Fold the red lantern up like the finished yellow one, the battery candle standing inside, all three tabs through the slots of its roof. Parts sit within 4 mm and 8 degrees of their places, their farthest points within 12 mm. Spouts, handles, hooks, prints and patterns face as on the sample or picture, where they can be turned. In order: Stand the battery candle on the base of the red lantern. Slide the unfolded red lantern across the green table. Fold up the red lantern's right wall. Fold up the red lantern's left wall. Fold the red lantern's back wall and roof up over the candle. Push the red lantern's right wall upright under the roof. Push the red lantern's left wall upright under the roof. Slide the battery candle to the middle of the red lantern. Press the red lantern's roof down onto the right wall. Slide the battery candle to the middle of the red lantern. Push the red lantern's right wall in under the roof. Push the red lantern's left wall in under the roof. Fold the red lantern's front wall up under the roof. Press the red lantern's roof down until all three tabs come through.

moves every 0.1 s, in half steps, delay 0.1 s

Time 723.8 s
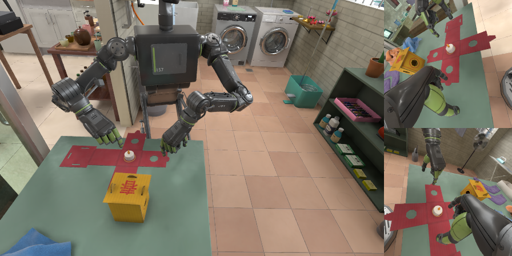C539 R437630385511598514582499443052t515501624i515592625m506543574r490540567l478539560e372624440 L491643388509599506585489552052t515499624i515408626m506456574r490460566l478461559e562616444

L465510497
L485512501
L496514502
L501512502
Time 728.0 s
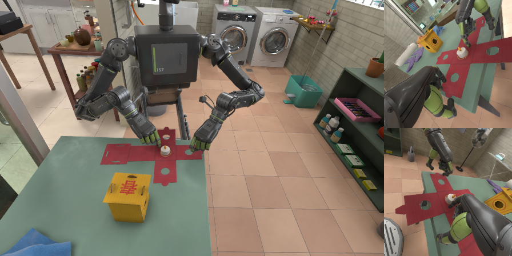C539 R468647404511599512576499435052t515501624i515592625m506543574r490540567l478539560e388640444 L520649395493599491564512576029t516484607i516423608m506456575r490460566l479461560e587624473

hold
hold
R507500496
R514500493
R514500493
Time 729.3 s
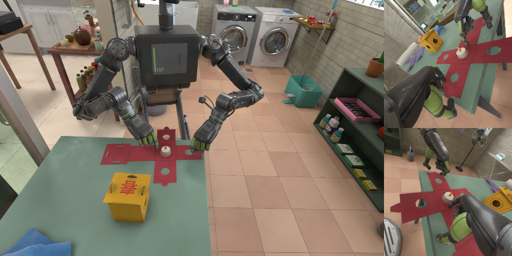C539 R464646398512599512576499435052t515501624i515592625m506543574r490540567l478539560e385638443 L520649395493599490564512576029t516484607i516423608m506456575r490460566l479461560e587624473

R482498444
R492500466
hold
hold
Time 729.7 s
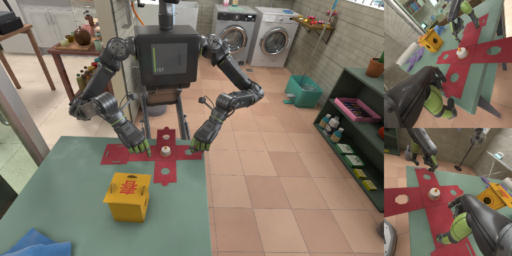C539 R461646389512598513576499435052t515501624i515592625m506543574r490540567l478539560e385636440 L520649395493599491564512576029t516484607i516423608m506456575r490460566l479461560e587624473

hold
hold
hold
R501506502 L498506501
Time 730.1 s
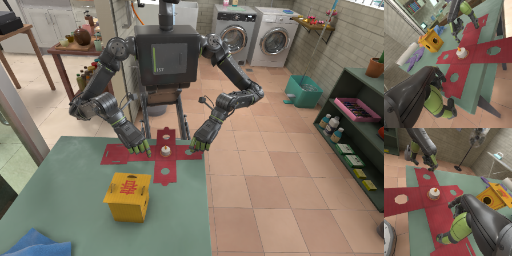C539 R461646389512599512576499435052t515501624i515592625m506543574r490540567l478539560e385636440 L520649395493599491564512576029t516484607i516423608m506456575r490460566l479461560e587624473

R502512504 L498514501498500501500
R500516504 L496514502
R499518503 L496510502
L489504501
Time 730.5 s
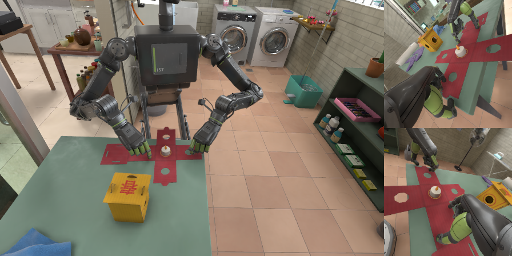C539 R461649389512599512576499435052t515501624i515592625m506543574r490540567l478539560e385637441 L520651395493599489564513576029t516484607i516423608m506456575r490460566l479461560e587626474

R501512502 L484504499
L487502500
Rt500502500 L492500502
L494496501
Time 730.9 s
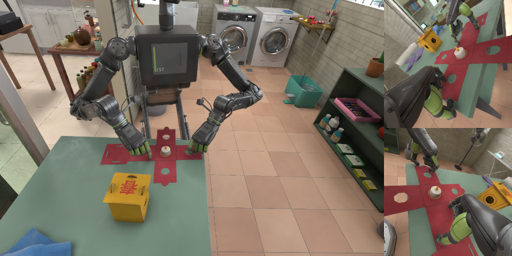C539 R461649389511599513576500435053t515500624i515592625m506543574r490540567l478539560e385637441 L519651395493599490564512576030t514484607i516423608m506456575r490460566l479461560e586626473

R497510504 L494492501t502499500
Rt499503501 L494482501
Rt499503501 L491474500t503498499
Rt499504501 L487464502
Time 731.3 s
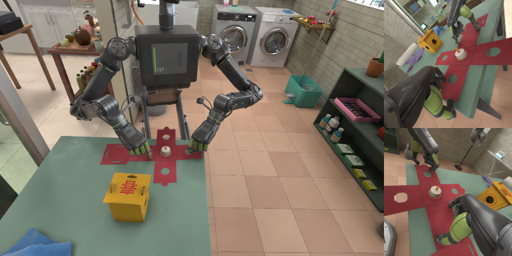C539 R461649389511599513576500435053t515500624i515592625m506543574r490540567l478539560e385636441 L518649395493599490564512576030t514484608i516423608m506456575r490460566l479461560e586625472

L483456502
L476454501t504498499
L470454499
L468458498
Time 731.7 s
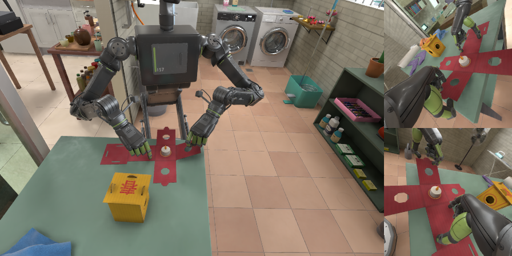C539 R461649389510599513576500435053t515500624i515592625m506543574r490540567l478539560e385636441 L515639395493599490564513576029t514484607i516423608m506456575r490460566l479461560e585622467

Rt500505500 L470470499t505499499
L494504501
L519536502
L539542503t499501500
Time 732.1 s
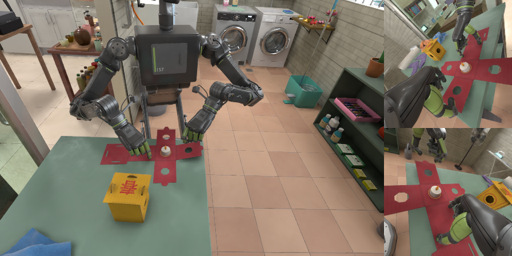C539 R461649389511599513576500435052t516501624i515592625m506543574r490540567l478539560e385636441 L514639395493599490564512576028t519482606i516423608m506456575r490460566l479461560e585622467

L542532504t497501501
Rt498504501 L526518503
Lt498501500
Rt499505501
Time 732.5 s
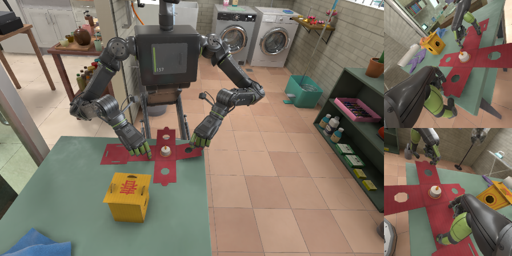C539 R461649389511599513576500435052t515501624i515592625m506543574r490540567l478539560e385636441 L520644396492599490564513576029t516483607i516423608m506456575r490460566l479461560e588623472

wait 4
L497498499
Rt498505500
L500500500
hold
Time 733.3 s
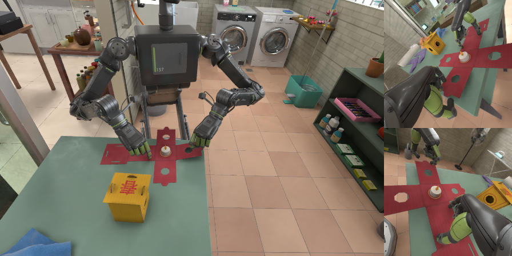C539 R461649389511599513576500435052t515501624i515592625m506543574r490540567l478539560e385636441 L520644395492599490564513576029t516483607i516423608m506456575r490460566l479461560e588623472

hold
Rt498506501 L487484515
L474468533
L451466551
L433474564
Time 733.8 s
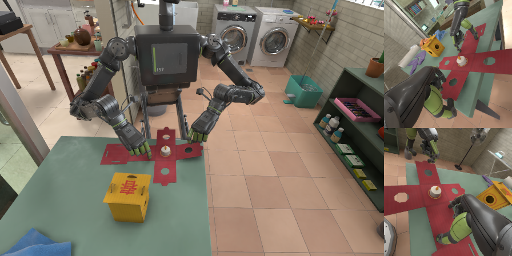C539 R461649389511599513576500435052t515501624i515592625m506543574r490540567l478539560e385636441 L514639402492599489563513576029t516483607i516423608m506456575r490460566l479461560e587623471

L422488567
L417500563
L416512561
L418522560
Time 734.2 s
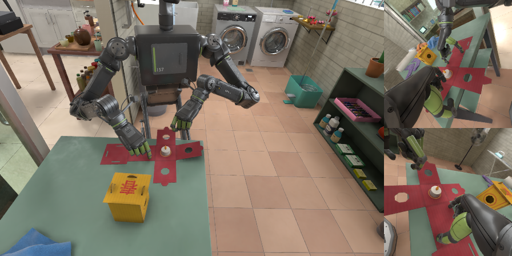C539 R461649389510599513576500435051t515501625i515592625m506543574r490540567l478539560e385636441 L496639416493599489563513576029t516483607i516423608m506456575r490460566l479461560e578629466

L421530557
L425536552
L439534543
L456528533
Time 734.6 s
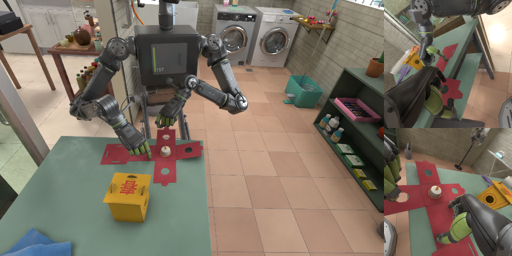C539 R461649389511599513576500435051t515502625i515592625m506543574r490540567l478539560e385636441 L480647428493599489563513576029t516483607i516423608m506456575r490460566l479461560e566638465

L477516516
hold
Rt498505500
hold
hold
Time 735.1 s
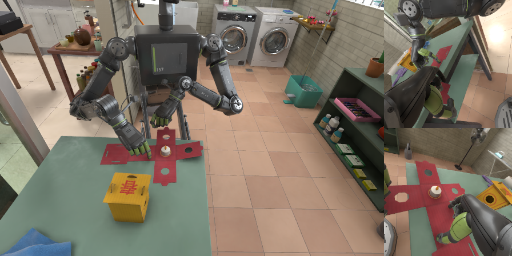C539 R461649389511599513576500435051t515501624i515592625m506543574r490540567l478539560e385636441 L477649430493599489564513576029t516483607i516423608m506456575r490460566l479461560e563640466

hold
L504500498
hold
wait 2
L502510499503500501500
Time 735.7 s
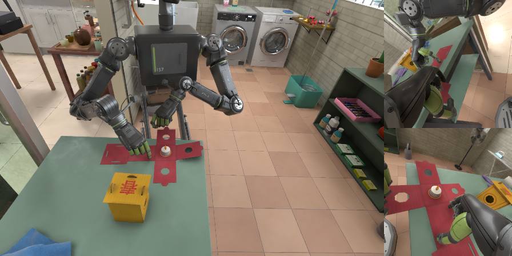C539 R461649389511599513576500435051t515501624i515592625m506543574r490540567l478539560e385636441 L477649429493599489564513576029t516483607i516423608m506456575r490460566l479461560e563639466

L504520498
L503518496
L502510495
Rt498505500 L501504488
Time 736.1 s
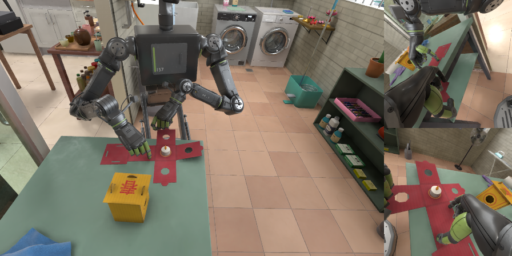C539 R461649389511599513576500435051t515501624i515592625m506543574r490540567l478539560e385636441 L478653429492599491564512576029t516483607i516423608m506456575r490460566l479461560e564640468

L501500484e505490491
L501496488
Rt498504501 L502494495
L501492497
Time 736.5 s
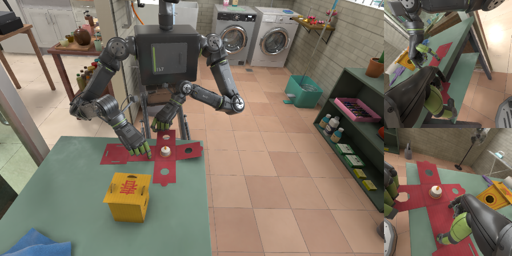C539 R461649389511599513576500435051t515502624i515592625m506543574r490540567l478539560e385636441 L478653427493599491564512576030t517484607i516423608m506456575r490460566l479461560e565639467

L502490499
L501482497
L500472496
L501460493t499499500
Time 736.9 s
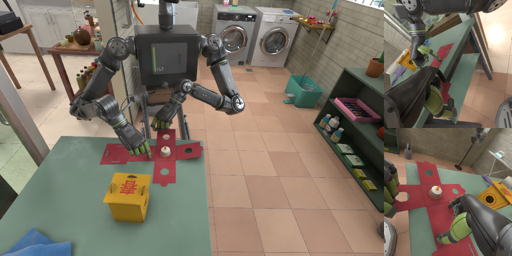C539 R461649389511599513576500435051t515501625i515592625m506543574r490540567l478539560e385636441 L478649427492599491563512576029t517484607i516423608m506456575r490460566l479461560e564638464

L503450487
Rt498504500 L503446479
L502446472t498499500
L503446465
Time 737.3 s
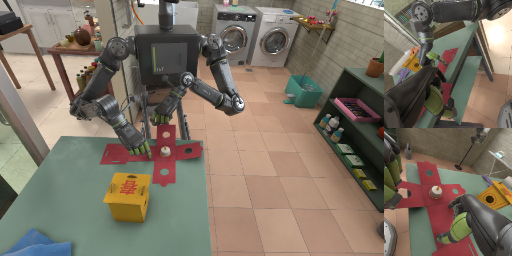C539 R461649389511599513576500435051t515502624i515592625m506543574r490540567l478539560e385636441 L478639423492599491563512576029t517484607i516423608m506456575r490460566l479461560e562633457

L503448456t498499499
L504454449
L505460442
Rt499504500 L506468435
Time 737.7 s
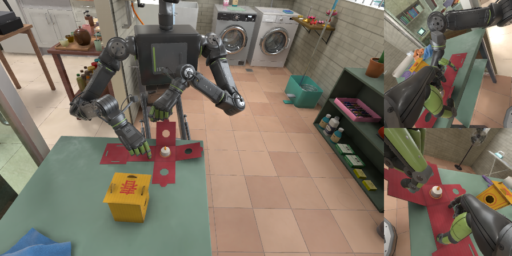C539 R461649389511599513576500435051t515502624i515592625m506543574r490540567l478539560e385636441 L479627414492599491564512576029t516483607i516423608m506456575r490460566l479461560e559625449

L506478430t499500500
L507488428
L507494428t500501500
Rt499504501 L506504426
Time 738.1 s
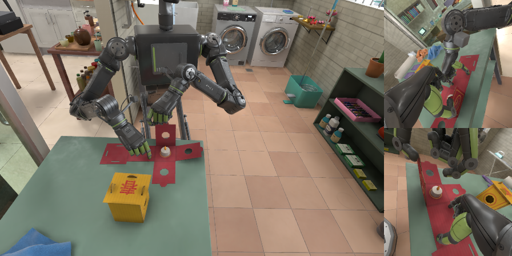C539 R461649389511599513576500435052t515501624i515592625m506543574r490540567l478539560e385636441 L480623399492599491564512576028t515483606i516423608m506456575r490460566l479461560e558620445

L506514426t501501500
L507524432
L507526445
L502506495
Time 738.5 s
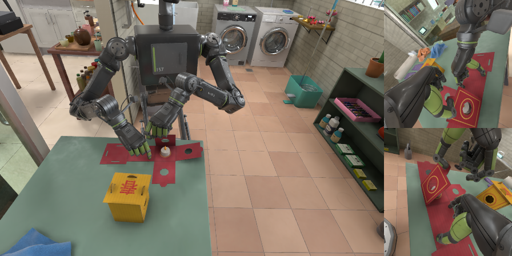C539 R461649389511599513576500435052t515501624i515592625m506543574r490540567l478539560e385636441 L481627383492599491564511576029t516484607i516423608m506456575r490460566l479461560e556619443

L496484546
L494480579
L496488591
L496502591
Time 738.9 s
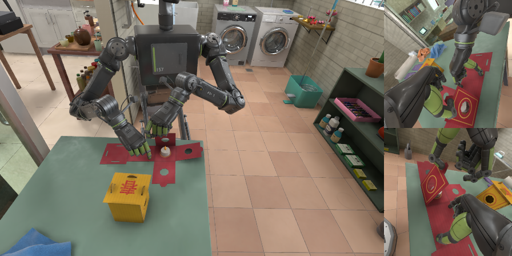C539 R461649389511599513576500435052t516501624i515592625m506543574r490540567l478539560e385636441 L480625394492599490564512576029t516484607i516423608m506456575r490460566l479461560e558621446

L495516589
Rt499504500 L496524578
L496524564
L498510550
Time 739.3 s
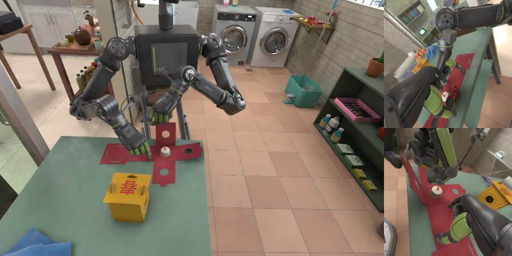C539 R461649389511599513576500435052t515501624i515592625m506543574r490540567l478539560e385636441 L479629412492599490563513576029t516484607i516423608m506456575r490460566l479461560e560627451

Rt500504501 L498494537
L499492521
hold
hold
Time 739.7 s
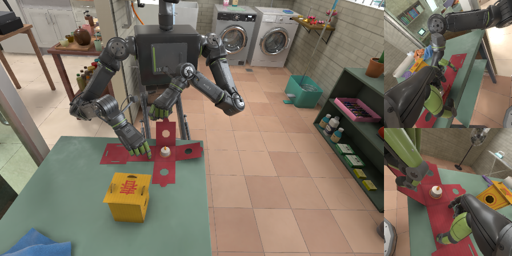C539 R461649389511599513576500435051t515501625i515592625m506543574r490540567l478539560e385636441 L478629419492599490563512576029t516484607i516423608m506456575r490460566l479461560e560628451

hold
L509476491503502496500e514460475
L516454479505502496500e521436461
Rt500504500 L523456446508502494500
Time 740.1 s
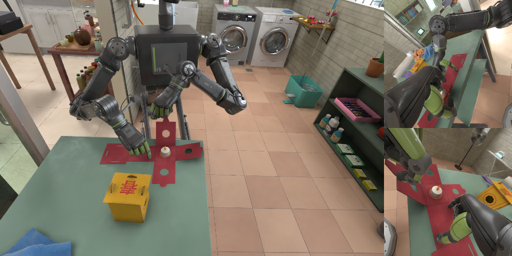C539 R461649389511599513576500435051t516501625i515592625m506543574r490540567l478539560e385636441 L480624416494600492564510576029t516484607i516423608m506456575r490460566l479461560e562621447

L527472418510502493500
L525496405510500493500
L521518403507500492500
L518532404505502493500
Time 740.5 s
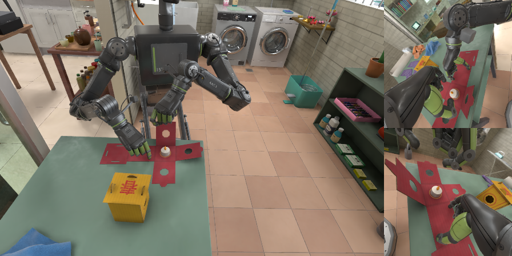C539 R461649389511599513576500435052t516501624i515592625m506543574r490540567l478539560e385636441 L485622397500600500565500576029t516484607i516423608m506456575r490460566l479461560e561613442

L515538408506502495500
L514544411505500496500
L513548413505500496500
L512552416504500494500
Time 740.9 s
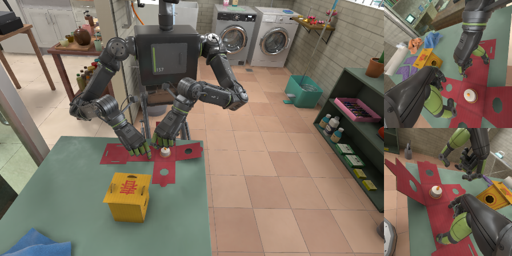C539 R461649389510599513576500435052t516501624i515592625m506543574r490540567l478539560e385636441 L489632377504600506566493575029t516484607i516423608m506456575r490460566l479461560e555611439

L512554416502500495500
L512556416503500496500
L510556421505502496500e447462475
L509548436502502495500e450454475
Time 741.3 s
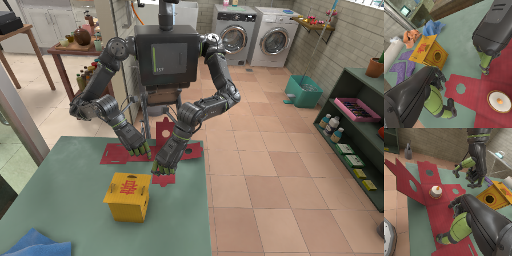C539 R461649389511599513576500435052t516501624i515592625m506543574r490540567l478539560e385636441 L491644359507599511566487574029t516484607i516423608m506456575r490460566l479461560e544605434

L509534451500500496500e452464484
L504518476e471482492
L502506495
Rt499505501
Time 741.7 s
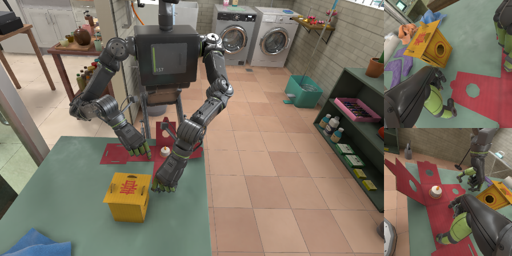C539 R461649389511599513576500435052t516501624i515592625m506543574r490540567l478539560e385636440 L493648352509599511566486574029t516484607i516423608m506456575r490460566l479461560e538600431

hold
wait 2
L499498503
L500498504
hold
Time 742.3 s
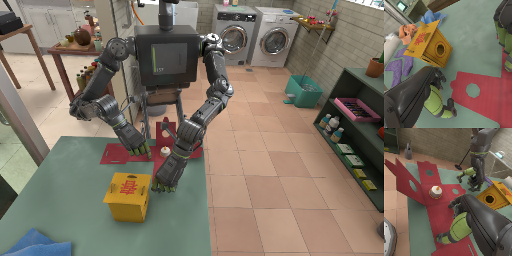C539 R461649389511599513576500435052t516501625i515592625m506543574r490540567l478539560e385636440 L493648352509599511566486574029t516484607i516423608m506456575r490460566l479461560e538601431

hold
hold
L502506504
L505514506
L505514506500498500500e510502502
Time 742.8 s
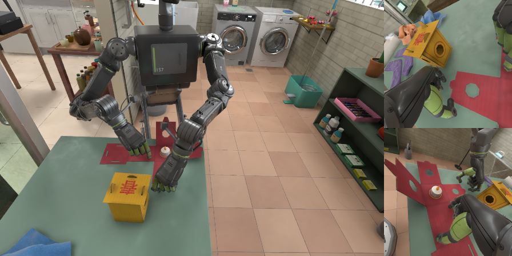C539 R461649389511599513576500435052t516501625i515592625m506543574r490540567l478539560e385636440 L493650353509599511566486574029t516484607i516423608m506456575r490460566l479461560e539602432

L504508507e512496501
L502504513e517500503
L500504518e521502503
L503502514e519496502
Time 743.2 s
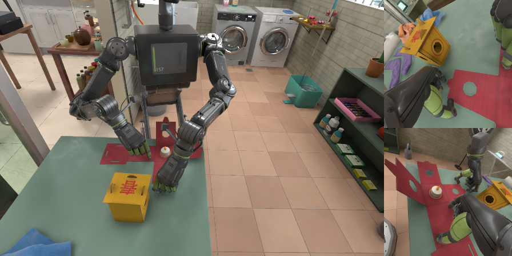C539 R461649389511599513576500435052t516501625i515592625m506543574r490540567l478539560e385636440 L493651354509599510565486575029t516484607i516423607m506456575r490460566l479461560e543601432

Rt500505500 L502498508e508490498
L500496504e502490499
L500492504i500502501e504490498
L500482504e507482496
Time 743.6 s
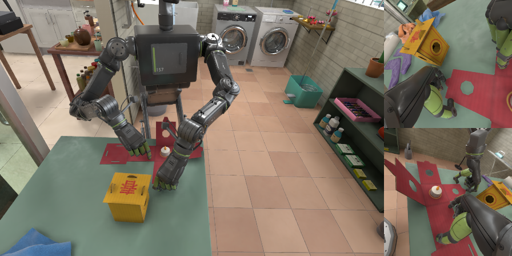C539 R461649389511599513576500435052t516501624i515592625m506543574r490540567l478539560e385636441 L493650355509599510565486575030t516484607i516421608m506456575r490460566l479461560e545599432

Rt499506500 L499472507i500503500
L498460510
L499454516
Rt499506501 L500448522500502500500
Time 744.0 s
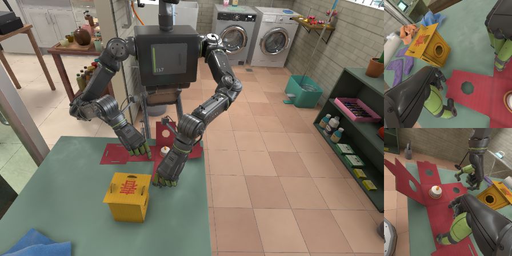C539 R461649389511599513576500435052t516501624i515592625m506543574r490540567l478539560e385637441 L493644356509599510565486575030t516484607i516421609m506456575r490460566l479461560e548595431

L499448530i501504499
L496448538
L497452544i501504498
L496458551
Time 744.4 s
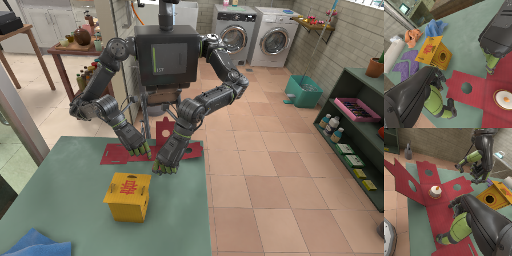C539 R461649389511599513576500435052t516501624i515592625m506543574r490540567l478539560e385637441 L493632362509599510565487575029t516484607i516422607m506456575r490460566l479461560e554591432

Rt499506501 L497464557e537484511
Rt499506501 L499472561i500502501e534486510
L500478564e532492511
L500486567i500500502e534500515
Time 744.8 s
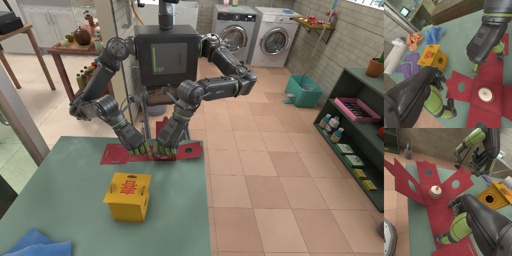C539 R461649389511599513576500435051t516501625i515592625m506543574r490540567l478539560e385636441 L492625374509599510565487575028t516484607i516425606m506456575r490460566l479461560e562588435

L499490570i500499501e531498514
L497502571i500498500
L497512571
L498520568
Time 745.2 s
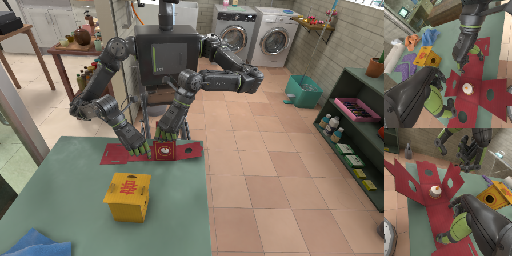C539 R461649389510599513576500435052t516501625i515592625m506543574r490540567l478539560e385636440 L491625389509599510565487575028t516484607i516424607m506456575r490460566l479461560e569589438

L500522554
L501506506
Rt499506500 L501486457
L502482428
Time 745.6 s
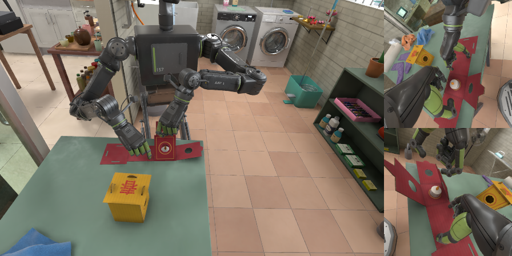C539 R461649389510599513576500435052t515501625i515592625m506543574r490540567l478539560e385636441 L491627395509599510565486575029t516484607i516423607m506456575r490460566l479461560e570591439

L504490418
L506502417
L507514419
L505522428
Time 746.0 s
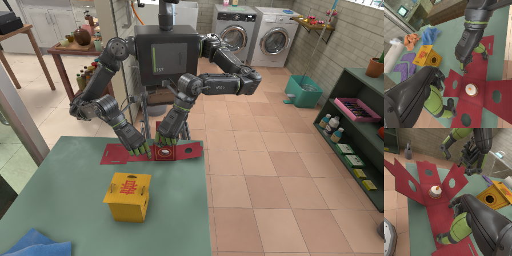C539 R461649389511599513576500435052t516501624i515592625m506543574r490540567l478539560e385636441 L492626377509599511565486574029t516484607i516423607m506456575r490460566l479461560e561590435

L503524443
Rt499506501 L502510454
L503494465
L502488481
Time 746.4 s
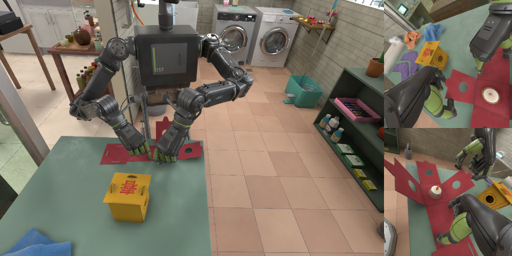C539 R461649389511599513576500435052t516501624i515592625m506543574r490540567l478539560e385636441 L493630365509599511565486574029t516484607i516423607m506456575r490460566l479461560e554590432

hold
hold
hold
R502500504t499503501i500503500 L512480501503496501500t499506508i498490513e504484498
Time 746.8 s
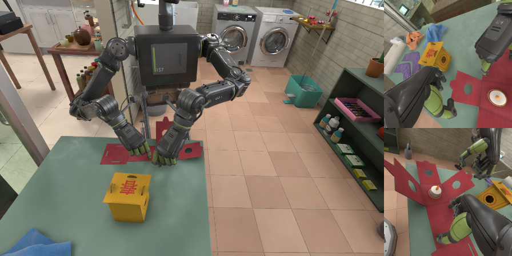C539 R461649389510599513576500435052t516501624i515592625m506543574r490540567l478539560e385636440 L493629363509599510565486574029t516484607i516423607m506456575r490460566l479461560e553590432

R499490503t499505500i500497498 L521458503505494502500t500511516i499487518e512472501
R484480495495500498500t500508494i500487485 L532446524510488502500t499512516
R463472489491500500500t500508486i501486483 L536448551514484502500t500508510
R444462481489500501500t501509483i501491486e466478508 L526476572514484502500t501504503i500498501
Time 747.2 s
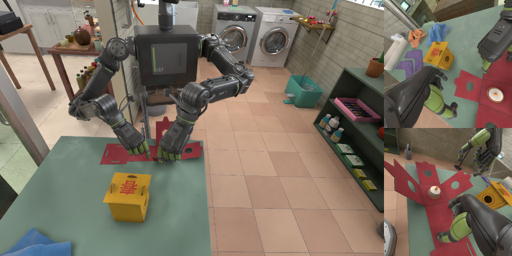C539 R458646388511599511576499435039t516509622i515582618m506543574r490540567l478539560e382634441 L497620367507598517560482578047t515495623i515410625m506456575r490460566l479461560e560584434

R427456474487500500500t500502491e460474513 L514514582514484502500t500502501
R417464467485502501500t500503495i500501500 L506542580514486502500t500502500
R413482467486502503500t500508499i501492498m500500498r500500498l501500498 L500556569513488503500t499502500
R417514467488502503500t500502497i500499499m501500500r500500499l501500500 L499566556513490503500
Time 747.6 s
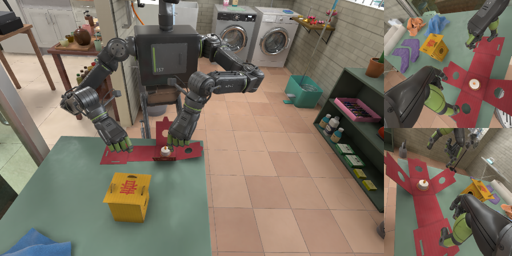C539 R441639381511599501576492435031t516515609i516578609m506543574r490540567l478539560e372628446 L500625384503596527551476582051t516498625i515408625m506456575r490460566l479461560e570590439

R427542469487500502500t500505499i501494497m500500499r500500498l501500499 L498570546511490504500
R449550478489500501500t500498498i500504500m500500501r500500501l500500501 L499562530508492503500
R469542486492502502500 L500548518504494500500e504520507
R487524495i499504501 L500526509503496501500
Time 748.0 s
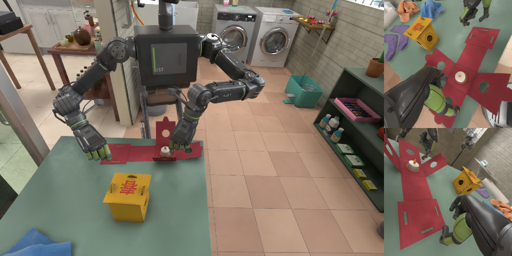C539 R427648375510599493575488435026t516519607i517575607m506543574r490540566l479539559e369630454 L499639392499594533546471584052t515499625i515408625m506456575r490460566l479461560e572597442

R498508501
L501498502500500500500
hold
hold
